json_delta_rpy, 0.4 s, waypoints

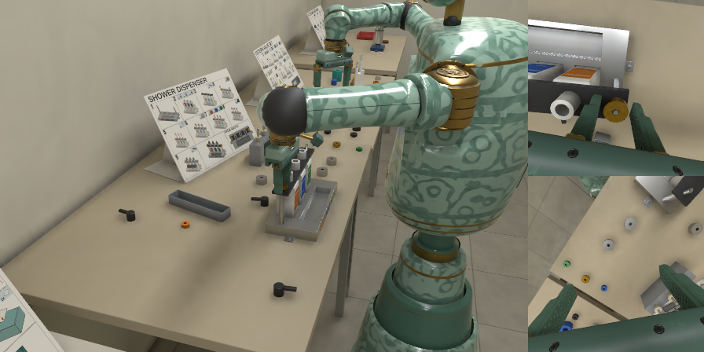R 363 -328 275, 1 1 -100, 64 77 1, 110. L 402 127 145, 0 0 -100, 14 99 0, 39. Base. Camera 124 1206 730, 26 -86 -45, -96 -29 0

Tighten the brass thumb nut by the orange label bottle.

{"right": {"position": {"x": 0.0, "y": 0.1, "z": 0.1}}, "left": {"position": {"x": 0.5, "y": -0.4, "z": 0.4}, "rotation": {"roll": 0.1, "pitch": -0.1, "yaw": 51.5}}, "base": {"forward": -0.1, "left": -0.1, "turn_left": 0.0}}
